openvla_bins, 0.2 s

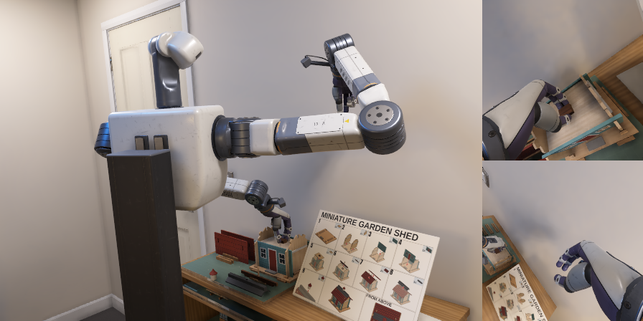R 314 -138 1280, 6 99 15, 38 -16 91, 14, tips 15 32 124, 23 61 126, 6 61 125, -10 40 66, -21 39 59. L 154 294 1546, 6 99 14, -73 14 -67, 16, tips 16 -31 125, 24 -63 125, 5 -62 125, -10 -43 56, -22 -42 51. Base. Camera 668, -7 -99 -15

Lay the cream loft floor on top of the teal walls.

128 128 128 128 128 128 38 128 128 128 128 128 128 128 128 128 128 128 128 128 128 128 128 128 128 128 128 128 3 128 128 128 128 128 128 128 128 128 128 128 128 128 128 128 128 128 128
